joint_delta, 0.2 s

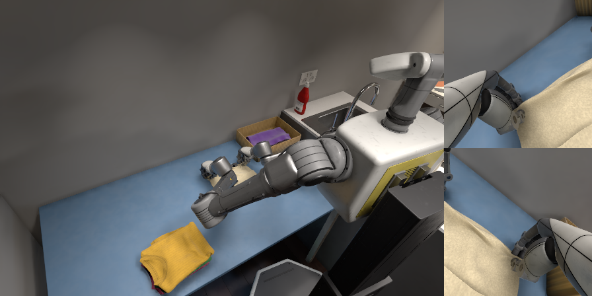R joints 46 6 -82 60 6 -52 84, 648 95 16, 6 1 -100, 98 19 6, 5, tips 18 46 130, 24 65 134, 6 68 134, -11 66 132. L joints 19 41 -54 87 0 -51 76, 615 308 16, 6 1 -100, -98 -18 -6, 5, tips 18 -46 130, 24 -66 134, 6 -70 134, -11 -67 131. Torso joints 905. Base. Camera -293 676 1081, 68 -32 -66, -38 -92 5

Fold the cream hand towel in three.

R497500499500497500501495t500509497i499490497m500495499r500498500 L497498500499497501502495t500489496i499510497m500507498r500501500 B500500500
